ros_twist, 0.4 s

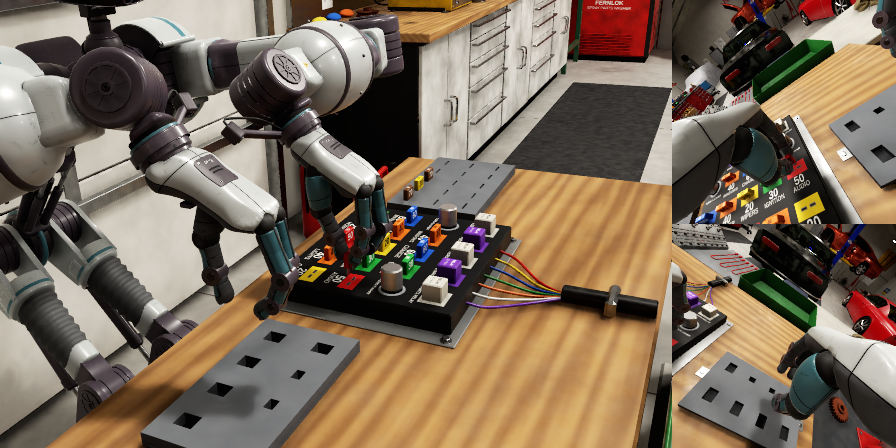R 804 -376 142, 0 0 -100, 99 11 0, 37, tips 22 30 153, 33 87 155, 9 86 154. L 782 -127 89, 5 1 -100, -99 -11 -5, 4, tips 22 -47 153, 33 -71 155, 9 -70 154. Base. Camera 1289 -915 525, -51 76 -39, 84 54 -4

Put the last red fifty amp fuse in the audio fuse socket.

right_twist: {linear: {x: 0.000, y: 0.000, z: 0.000}, angular: {x: 0.00, y: 0.00, z: 0.00}}
right_gripper: {position: 0.037}
right_thumb: {thumb_x: 0.000, thumb_y: 0.000, thumb_z: 0.000}
right_index: {index_x: 0.000, index_y: 0.000, index_z: 0.000}
right_middle: {middle_x: 0.000, middle_y: 0.000, middle_z: 0.000}
left_twist: {linear: {x: 0.001, y: -0.002, z: -0.010}, angular: {x: 0.00, y: 0.00, z: 0.00}}
left_gripper: {position: 0.000}
left_thumb: {thumb_x: 0.000, thumb_y: 0.000, thumb_z: 0.000}
left_index: {index_x: 0.000, index_y: 0.000, index_z: 0.000}
left_middle: {middle_x: 0.000, middle_y: 0.000, middle_z: 0.000}
cmd_vel: {linear: {x: 0.000, y: 0.000}, angular: {z: 0.000}}
